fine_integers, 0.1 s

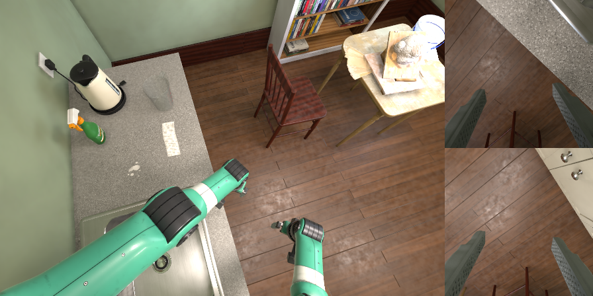R 348 -194 981, 0 0 -100, 0 100 0, 80. L 394 56 1052, 0 0 -100, 0 100 0, 80. Base. Head 25 69. Camera 251 24 1852, 33 15 -93, 43 -90 0
34765,-19429,98136,-1,31416,22,8000,39358,5619,105212,-9,-31378,-49,8000,0,0,0,4415,12000

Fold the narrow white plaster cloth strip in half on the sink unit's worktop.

34732,-19386,98123,-1,31422,-1,8000,39357,5654,105188,-7,-31386,-24,8000,424,-82,-200,4417,12000
